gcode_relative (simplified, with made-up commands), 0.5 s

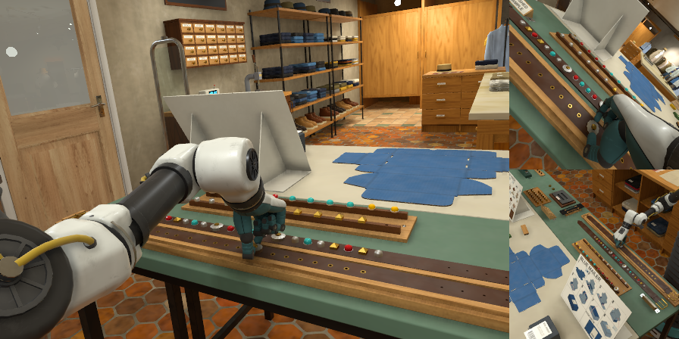R 409 -354 21, 5 1 -100, 97 23 5, 13, tips 17 27 107, 18 65 108, 7 45 63, -10 41 57, -22 41 51. Base. Camera -107 -703 343, 81 53 -27, 52 -85 -10

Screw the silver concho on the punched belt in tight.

G91 G1 X-1.0 Y-0.1 Z-0.1 A0.0 B-0.1 C-30.1 S0.0
M100 (ring) -0.2 2.1 -1.2
